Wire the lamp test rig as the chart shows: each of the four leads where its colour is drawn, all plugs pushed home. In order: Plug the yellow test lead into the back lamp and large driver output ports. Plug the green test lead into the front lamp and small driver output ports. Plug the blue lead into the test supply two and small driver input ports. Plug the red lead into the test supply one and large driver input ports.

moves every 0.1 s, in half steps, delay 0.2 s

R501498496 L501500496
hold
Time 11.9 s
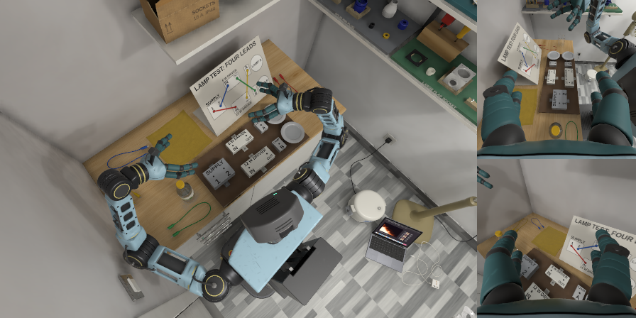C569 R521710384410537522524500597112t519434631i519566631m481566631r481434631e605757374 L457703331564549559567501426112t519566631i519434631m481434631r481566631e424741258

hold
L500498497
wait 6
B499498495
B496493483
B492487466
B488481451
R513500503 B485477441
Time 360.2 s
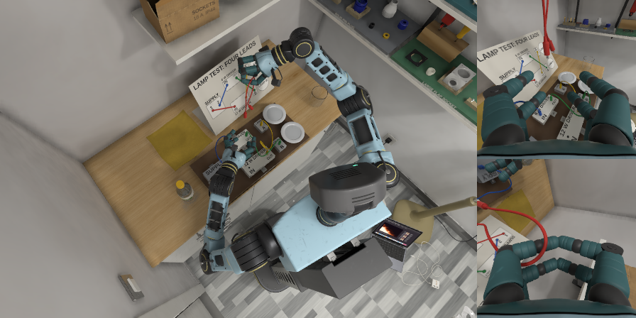C569 R505686392417553484450416481000t519497610i519508611m481506611r481495610e606706381 L508737360532528590594501466066t519541631i519459631m481475631r481526631e483771252

hold
hold
hold
hold
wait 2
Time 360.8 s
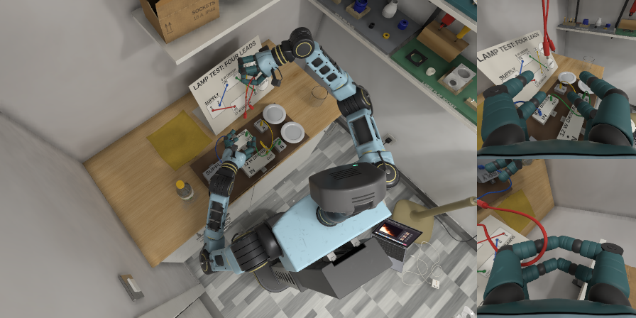C569 R505686392417553484450416481000t519497610i519508611m481506611r481495610e606706381 L508737360532528590594501466066t519541631i519459631m481475631r481526631e483771252

hold
hold
hold
hold
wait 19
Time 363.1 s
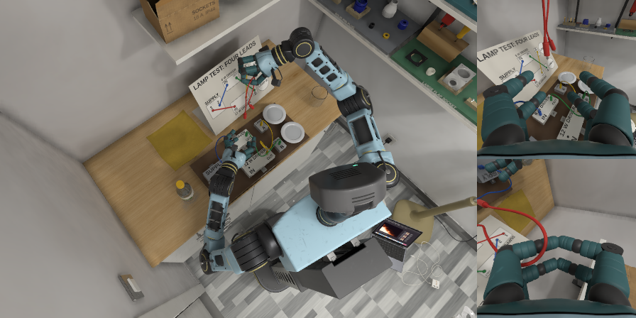C569 R505686392417553484450416481000t519497610i519508611m481506611r481495610e606706381 L508737360532528590594501466066t519541631i519459631m481475631r481526631e483771252

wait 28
L500490503
L501478508
L498456522
L495440532
L496432543501498498500
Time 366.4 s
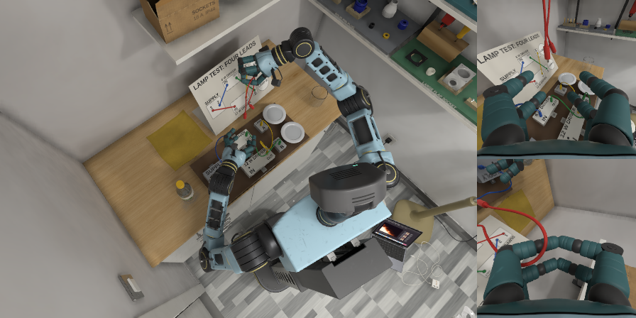C569 R505686392417553484450416481000t519497610i519508611m481506611r481495610e606706381 L508735361532528590594501466066t519541631i519459631m481475631r481526631e482771254

L500434551
L510450561
L516466566501500498500
L516486556
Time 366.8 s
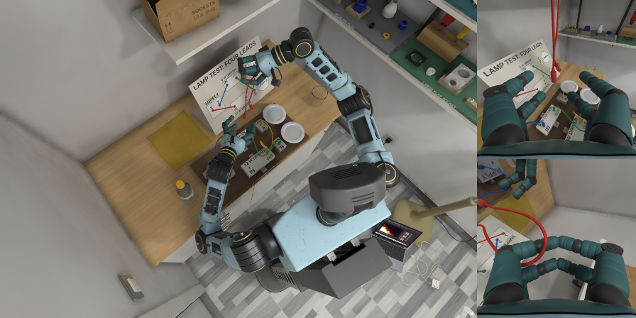C569 R505686392417553484450416481000t519497610i519508611m481506611r481495610e606706381 L507723370532528591594500467066t519541631i519459631m481475631r481526631e478767270

L513498538
L506502518
hold
L501500498
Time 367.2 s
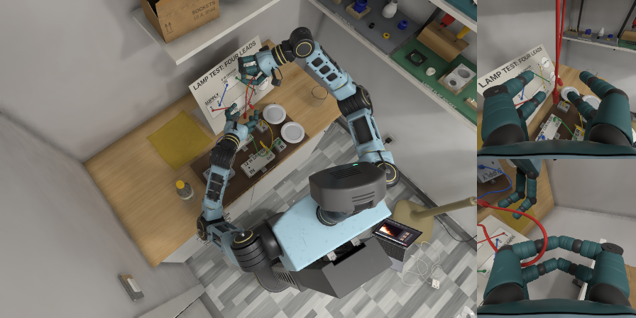C569 R505686392417553484450416481000t519497610i519508611m481506611r481495610e606706381 L510721380532527591594499467066t519541631i519459631m481475631r481525631e479764281

hold
hold
hold
hold
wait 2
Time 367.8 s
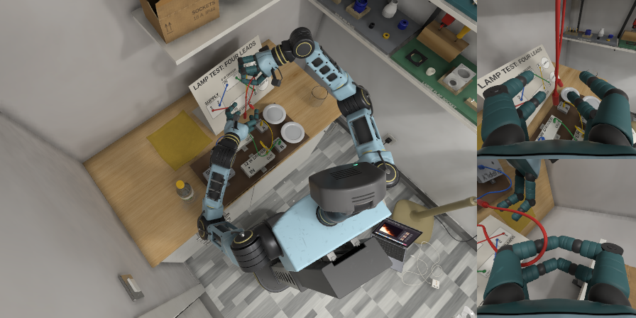C569 R505686392417553484450416481000t519497610i519508611m481506611r481495610e606706381 L510721380532527591594499467066t519541631i519459631m481475631r481525631e480764282

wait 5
L504504508
L505508517
L505506517
hold
hold
hold
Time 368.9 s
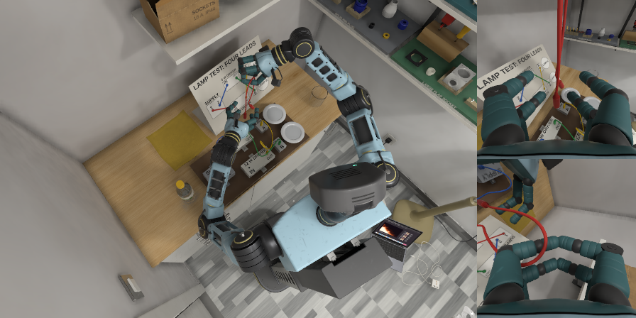C569 R505686392417553484450416481000t519497610i519508611m481506611r481495610e606706381 L510722383532527591594499467066t519541631i519459631m481475631r481525631e480764283

hold
hold
hold
hold
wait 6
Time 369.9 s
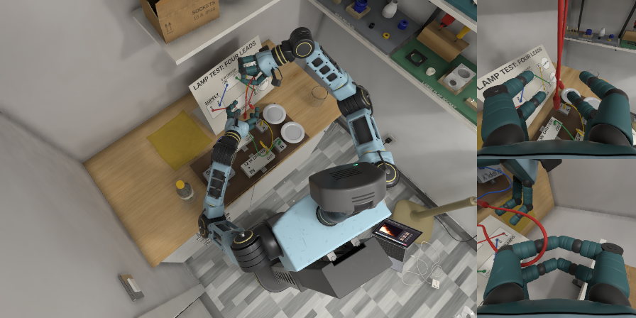C569 R505686392417553484450416481000t519497610i519508611m481506611r481495610e606706381 L510722383532527591594499467066t519541631i519459631m481475631r481525631e480764283

hold
Lm500510500r500490500
Lm500515496r500484495
Lm500516495r500484495
Lm500516494r500484494
Lm500515493r500485493
Lm500514492r500486492
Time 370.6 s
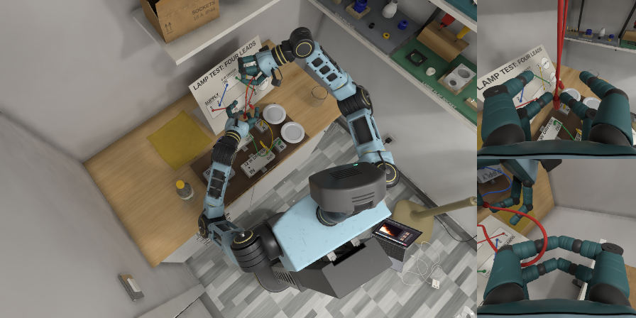C569 R505686392417553484450416481000t519497610i519508611m481506611r481495610e606706381 L510722383532527591594499467066t519541631i519459631m481487628r481513628e480764283

Lm500514492r500486492
hold
Lr500486493
hold
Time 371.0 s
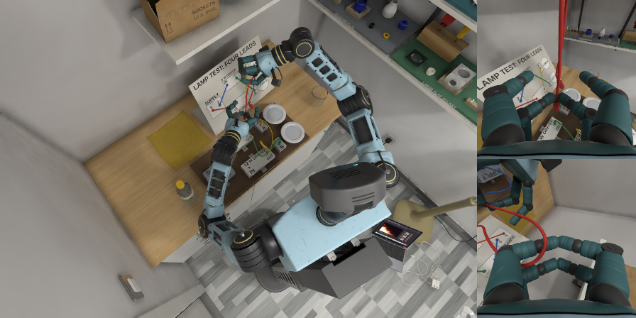C569 R505686392417553484450416481000t519497610i519508611m481506611r481495610e606706381 L510722383532527591594499467066t519541631i519459631m481491627r481509627e480764283

hold
hold
hold
hold
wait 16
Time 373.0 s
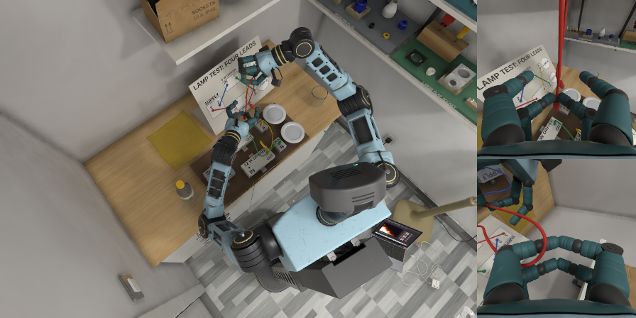C569 R505686392417553484450416481000t519497610i519508611m481506611r481495610e606706381 L510722383532527591594499467066t519541631i519459631m481491627r481509627e480764283

hold
hold
hold
hold
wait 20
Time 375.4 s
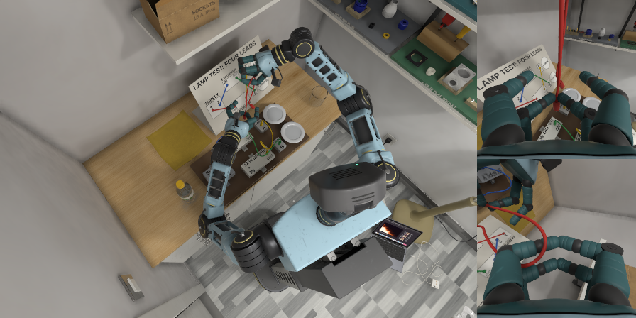C569 R505686392417553484450416481000t519497610i519508611m481506611r481495610e606706381 L510722383532527591594499467066t519541631i519459631m481491627r481509627e480764283

hold
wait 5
R504502498497502500500 L495496493502500501500
R506508502493508499500 L489492488502502504500
R514516508485516496500e520504503 L473484479503504510500
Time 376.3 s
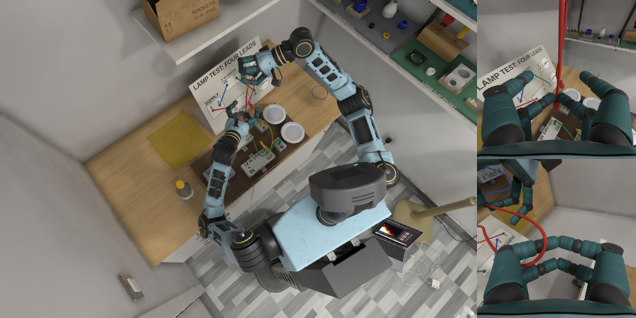C569 R505686392417553484450416481000t519497610i519508611m481506611r481495610e606706381 L510722383532527591594499467066t519541631i519459631m481491627r481509627e480764283

R523522516477524494500 L461476472503504515500
R535530523468530492500 L447462463507508523500
R544536528462536493500 L440450457511510532500
R549542529458540495500 L440438457513514541500
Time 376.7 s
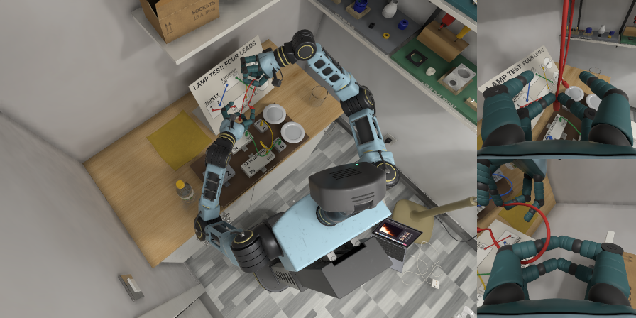C569 R508689394416553487447415495000t519497610i519508611m481506611r481495610e610707382 L505719379532527591593506465066t519541631i519459631m481491627r481509627e477763281

R549544526457540496500 L444428461515516548500
R543546519457540499500 L451420466516518554500
R534546512459538500500 L457414471518520558500
R522546502459538503500 L467408477520520562500
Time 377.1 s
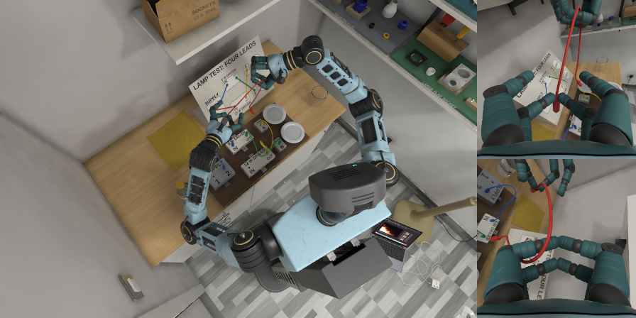C569 R516697400415553494448420530000t519497610i519508611m481506611r481495610e619712382 L494708372533528590585533459066t519541631i519459631m481491627r481509627e467755278

R511546496458536505500 L475404483520522565500
R504544488459536506500 L485402490522522566500
R496540482458534508500 L491402498522522566500
R489536476458534510500 L502402507520522565500
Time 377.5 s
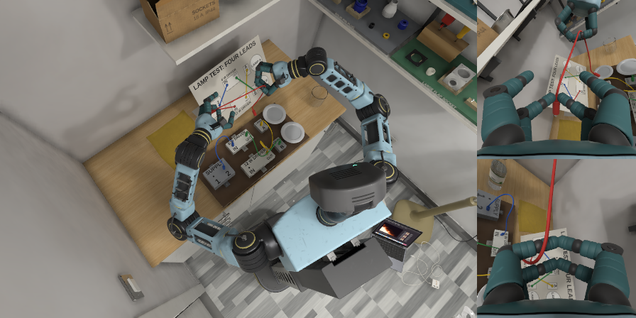C569 R519705401414550501461431561000t519497610i519508611m481506611r481495610e628718381 L488692369533531589559567455066t519541631i519459631m481491627r481509627e458742281

R481532469460534512500 L510402513519522563500
R476528463459532513500 L519404521520520559500
R474524459460532515500e497516498 L527408527518518555500
R472520458459532516500 L535414533517516549500
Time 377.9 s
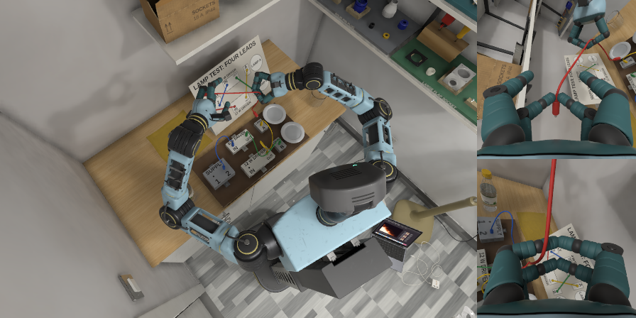C569 R517711397412547507478445581000t519497610i519508611m481506611r481495610e631722379 L488677370533533588526587458066t519541631i519459631m481491627r481509627e455726289

R474516459458530518500 L543418536515514542500
R477510459457530519500 L549424541512510533500
R483508461458530520500 L554432545511506524500
R489504466461526520500 L553444542507504513500
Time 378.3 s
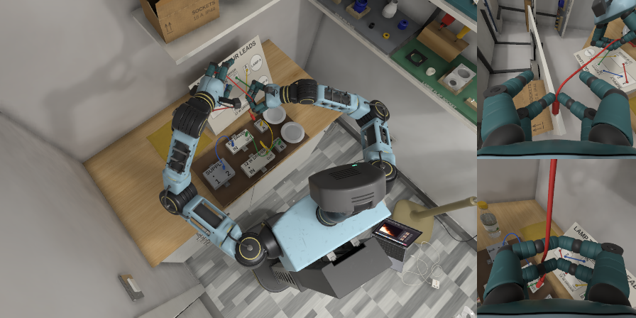C569 R511716390409540515502470595000t519497610i519508611m481506611r481495610e631726379 L495660377532535588490594467066t519541631i519459631m481491627r481509627e458710298

R494502472467522519500 L548456536505502507500
R496500479476516514500 L537468527
R497502485484512510500 L525480517
L512490507
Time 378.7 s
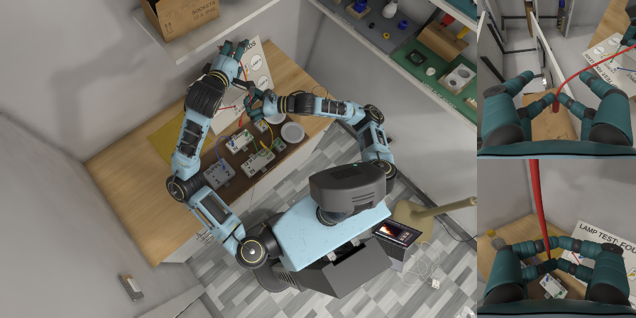C569 R509716385408533520520494598000t519497610i519508611m481506611r481495610e628732378 L503650385532535588480593470066t519541631i519459631m481491627r481509627e465698305

hold
R500498497500500500500
hold
hold
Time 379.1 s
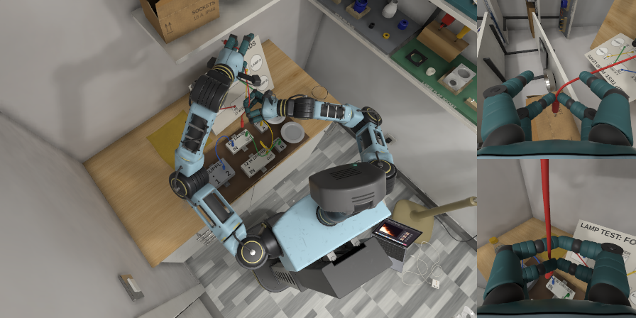C569 R509717384408531523524500597000t519497610i519508611m481506611r481495610e627734377 L506648387532534588481594471066t519541631i519459631m481491627r481509627e468696307

hold
hold
R500500497
R498500496
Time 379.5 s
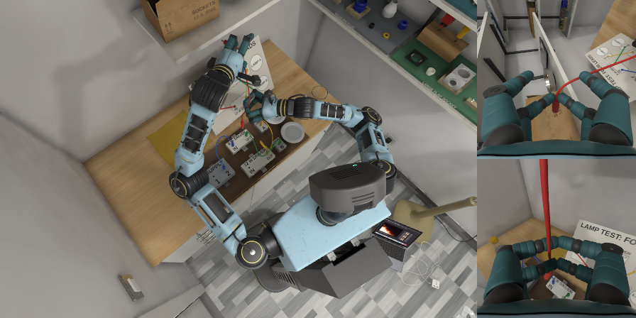C569 R509716384408531522523500597000t519497610i519508611m481506611r481495610e627734377 L506648387532534589481594471066t519541631i519459631m481491627r481509627e468696307

hold
hold
hold
Rt500493505i500498501m500498501r500502501
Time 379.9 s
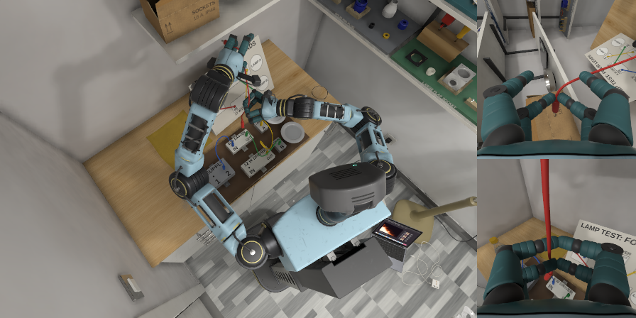C569 R508717384408531522523500597000t519497610i519508611m481506611r481495610e627734377 L506648387532534589481594471066t519541631i519459631m481491627r481509627e468696307

Ri500499501m500499501r500500502
Rt500493505i500504503
Rt500493504m500499501r500500501
Rt500493504r500499502
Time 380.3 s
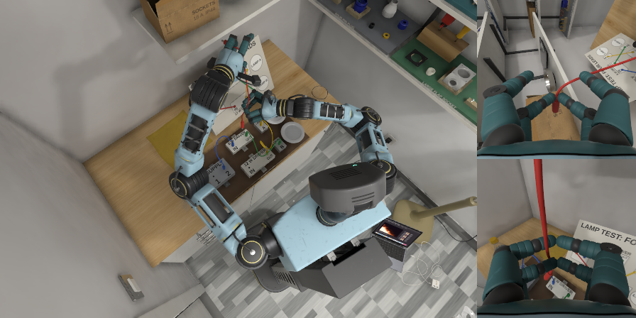C569 R508717384408531522523500597000t519491614i519507612m481507613r481494613e627734377 L506648387532534589481594471066t519541631i519459631m481491627r481509627e468696307

Rt500492503i500504502m500499501
Rt500492503i500504502m500499501
Rt500494503i500504502m500500501r500499501
Ri500504502m500500501r500499501
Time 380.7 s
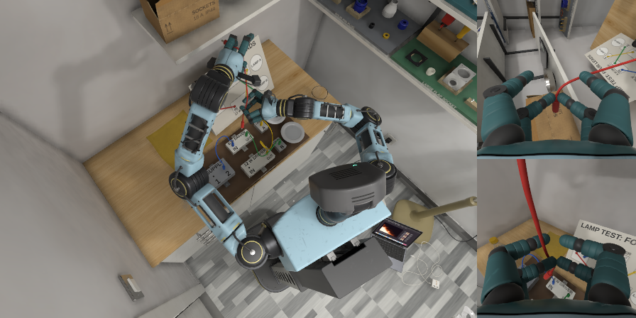C569 R508717384408531522523500597013t519483619i519512614m481507614r481493615e627734377 L506648387532534589481594471066t519541631i519459631m481491627r481509627e468696307

Rt500497502i500504502m500501501r500499501
Rt500497502m500501501r500500501
Rt500497502i500503501m500501501r500500501
Rt500497502i500502501m500501501r500500501
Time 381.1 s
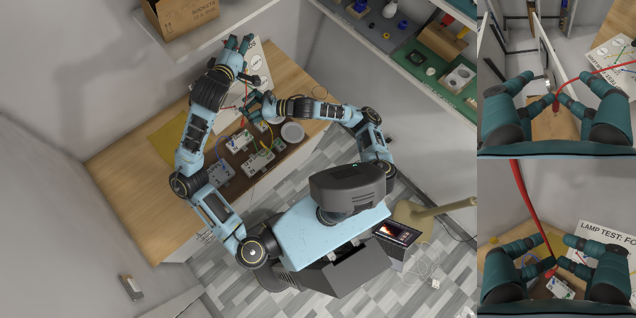C569 R508717384408531522523500597023t519477622i519516617m481508616r481492616e627734377 L506648387532534589481594471066t519541631i519459631m481491627r481509627e468696307

Rt500497502i500502501m500500501r500499501
Rt500492505i500504504m500503504r500497504
R509500495t500490505i500504504m500503504r500497504
R519500492t500489505i500504504m500503504r500496504
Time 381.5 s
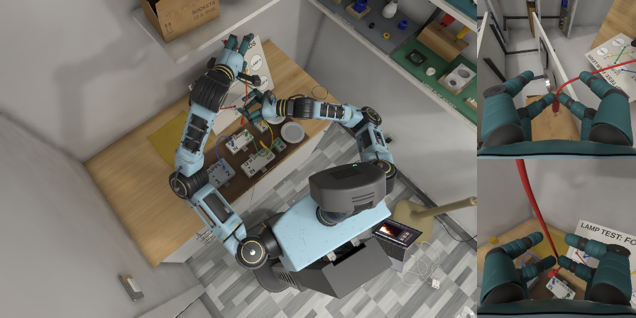C569 R508717384408531522523500597029t519473624i519519618m481509617r481492617e627734377 L506648387532534589481594471066t519541631i519459631m481491627r481509627e468696307

R540506488t500491503i500504503m500504504r500496504
R558514485t500494502i500505503m500504504r500496504
R566530484i500505503m500504504r500496504
R566544484i500505503m500504503r500496503
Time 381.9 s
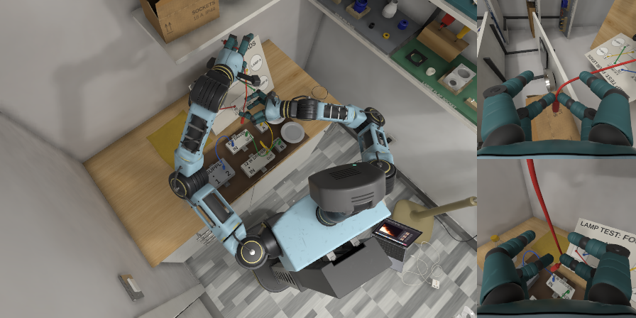C569 R513717383408531523524500597047t519461630i519524622m481513622r481487622e630734376 L505648387532534589481594471066t519541631i519459631m481491627r481509627e468696307

R557558486500500503500i500504503m500504503r500496503e580502464
R546566490i500504503m500504503r500496503
R533574493i500505502m500504503r500496503
R525576494i500505502m500504503r500496503
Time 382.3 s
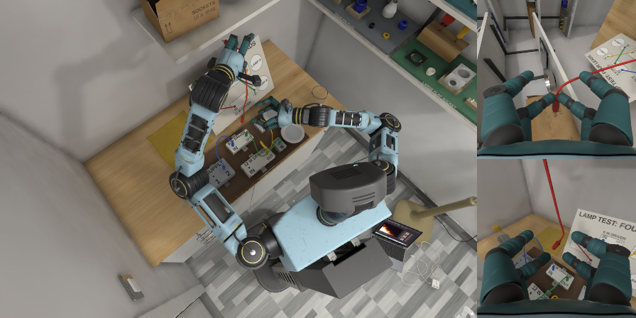C569 R524725380407530523524500597055t519459631i519529626m481517626r481483626e645735371 L506648387532534588481594471066t519541631i519459631m481491627r481509627e468696307

R517564495500498500500i500505502m500504503r500496503
R510546497i500505502m500505503r500495503
R504524498i500505502
R502510497i500505502
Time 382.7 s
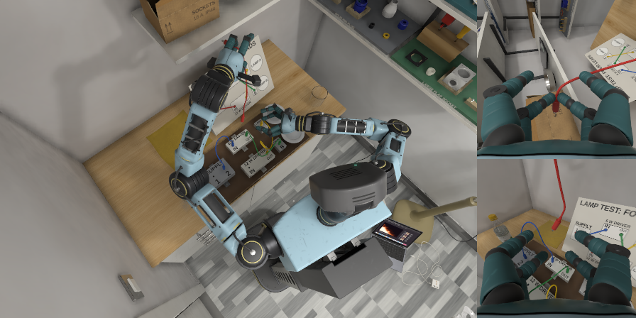C569 R528738380407529522523500597060t519459631i519535629m481522629r481478629e654737365 L506648387532534588481594471066t519541631i519459631m481491627r481509627e468696307

Ri500505502
Ri500503501
R500500497
hold
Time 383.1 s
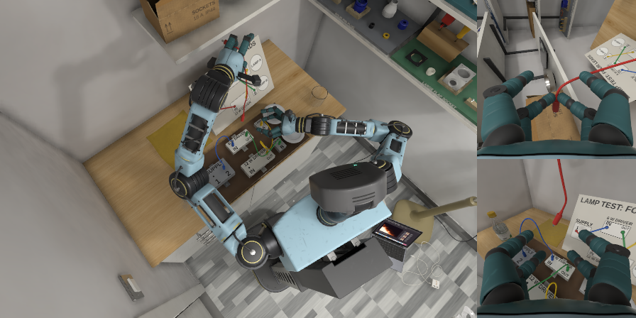C569 R529740380407529522523500597065t519459631i519540631m481525631r481475631e655737364 L506648387532534589481594471066t519541631i519459631m481491627r481509627e468696307

hold
hold
hold
hold
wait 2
